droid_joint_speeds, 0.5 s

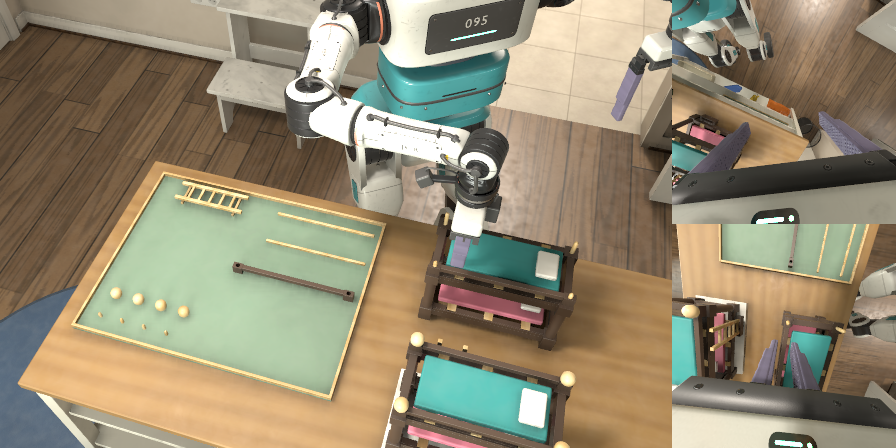R joints 101 32 -91 79 98 -96 -8, 537 -182 244, 1 0 -100, -83 56 -1, 24. L joints -22 132 38 111 129 -84 41, 380 280 333, 0 0 -100, 0 100 0, 128. Torso joints 370. Base. Camera 1118 -606 1235, -57 19 -80, 31 95 0

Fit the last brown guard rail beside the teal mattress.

[-0.07, 0.74, -0.03, 0.66, -0.08, 0.07, -0.09, 0.81, 0.00, 0.00, 0.00, 0.00, 0.00, 0.00, 0.00, 0.00, 0.002, 0.000, 0.000, 0.000]
